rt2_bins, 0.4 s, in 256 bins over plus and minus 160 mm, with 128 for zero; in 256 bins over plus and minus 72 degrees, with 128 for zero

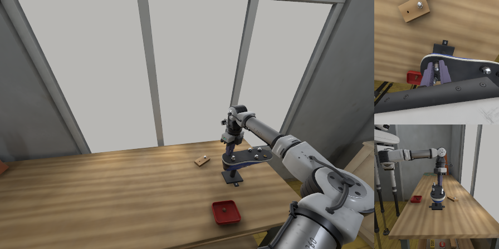R 807 -80 179, -1 -1 -100, 71 -70 0, 15. Base. Camera 258 21 629, 85 20 -49, 23 -97 0

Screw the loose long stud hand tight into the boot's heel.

0 127 128 127 129 127 46 255 128 128 128
